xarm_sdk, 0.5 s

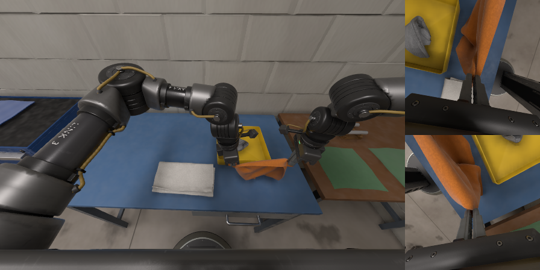R 402 -346 1061, 0 0 -100, 95 -31 0, 5. L 411 -122 1041, 0 -26 -97, -100 1 0, 5. Base. Head 0 48. Camera 129 -1 1516, 67 0 -74, 0 -100 0
right.set_servo_cartesian([401.9, -345.9, 1060.8, 179.8, 0.0, 71.7])
right.set_gripper_position(37)
left.set_servo_cartesian([410.9, -122.0, 1041.1, 180.0, -15.0, -90.7])
left.set_gripper_position(41)
base.move(0.0, 0.0, 0.0)
head.move(-0.1, 48.0)

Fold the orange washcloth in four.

right.set_servo_cartesian([437.1, -356.2, 1124.2, 179.8, 0.2, 86.5])
right.set_gripper_position(31)
left.set_servo_cartesian([447.1, -113.1, 1121.4, 179.9, -15.0, -90.8])
left.set_gripper_position(54)
